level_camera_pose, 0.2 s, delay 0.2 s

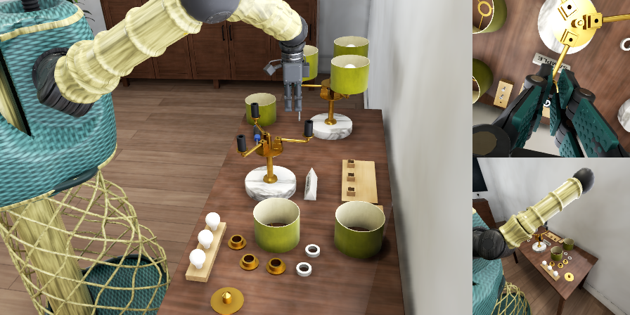R 131 602 1233, 1 100 0, 10 0 99, 10. Base. Camera 937, -4 53 84, 100 7 0
R533651558501600500510500599010 B500500500

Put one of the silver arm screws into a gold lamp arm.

R513658569499600501459499591000
